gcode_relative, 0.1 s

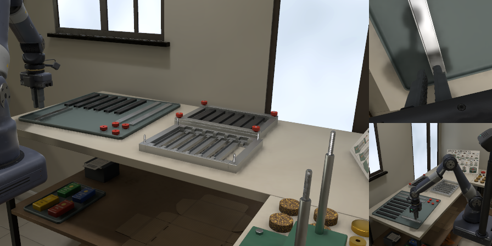R 436 248 60, -1 -1 -100, 8 -100 1, 13. Base. Camera -505 -889 445, 83 46 -31, 49 -87 1

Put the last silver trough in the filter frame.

G91 G1 X1.9 Y0.0 Z-11.8
